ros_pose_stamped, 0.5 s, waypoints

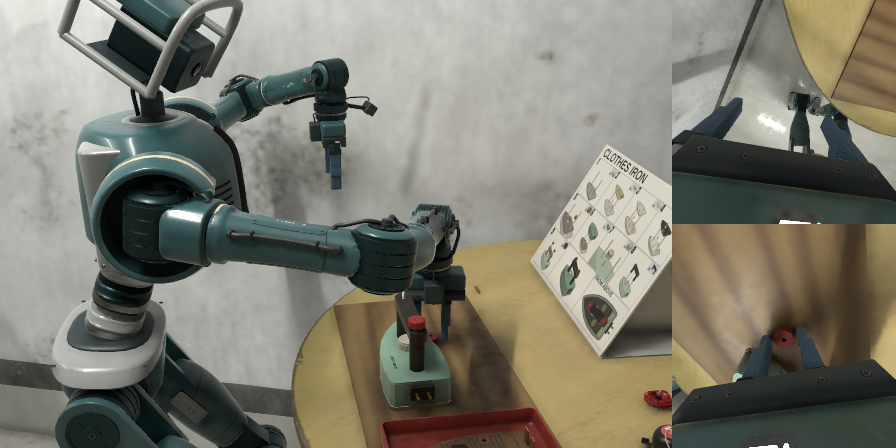R 473 -45 808, -1 0 -100, 99 -14 -1, 36. L 341 297 1009, 0 1 -100, 0 -100 -1, 110. Base. Camera 203 -1235 1467, 9 93 -35, 99 -10 -4
right_pose: {position: {x: 0.4733, y: -0.0452, z: 0.8083}, orientation: {x: -0.755, y: -0.656, z: 0.002, w: 0.004}}
right_gripper: {position: 0.0357}
left_pose: {position: {x: 0.3405, y: 0.2971, z: 1.0086}, orientation: {x: -1.000, y: 0.000, z: 0.001, w: 0.003}}
left_gripper: {position: 0.1100}
base: {forward: 0.0000, left: 0.0000, turn_left: 0.000}

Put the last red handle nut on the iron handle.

right_pose: {position: {x: 0.4731, y: -0.0452, z: 0.8022}, orientation: {x: -0.755, y: -0.656, z: -0.002, w: 0.006}}
right_gripper: {position: 0.0000}
left_pose: {position: {x: 0.3404, y: 0.2970, z: 1.0083}, orientation: {x: -1.000, y: 0.000, z: 0.001, w: 0.003}}
base: {forward: -0.0002, left: 0.0001, turn_left: 0.000}
